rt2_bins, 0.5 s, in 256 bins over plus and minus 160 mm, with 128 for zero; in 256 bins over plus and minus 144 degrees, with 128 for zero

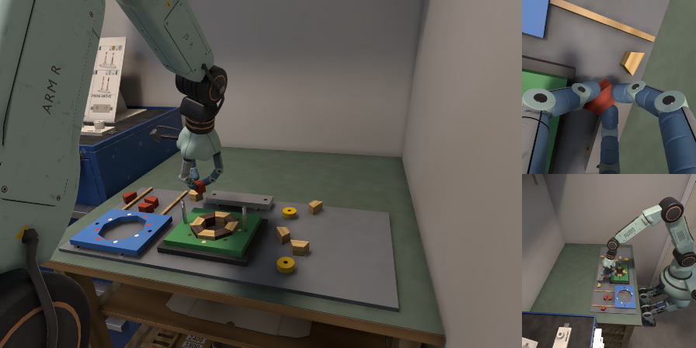R 503 99 92, 22 26 -94, 96 -23 16, 16, tips 0 -18 146, 10 6 144, -15 10 146. Base. Camera -138 -256 417, 87 27 -41, 28 -96 -4

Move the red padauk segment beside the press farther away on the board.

0 127 170 108 128 128 129 252 128 128 128 128 128 128 128 128 128 128 128 128
